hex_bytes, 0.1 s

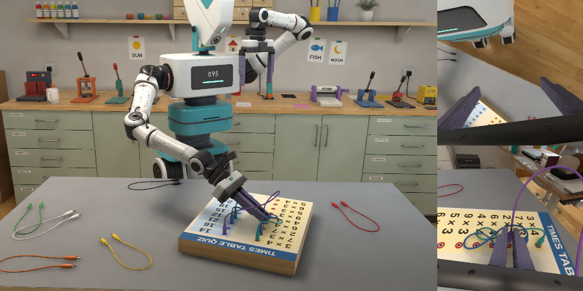R 143 571 1085, 74 54 -39, -47 0 -88, 11. L 156 247 1650, 0 100 0, 85 0 53, 128. Base. Camera 660, 0 30 95, 100 -1 0

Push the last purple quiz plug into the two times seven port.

7E380F816800800800FF9800800800800800800000800800800
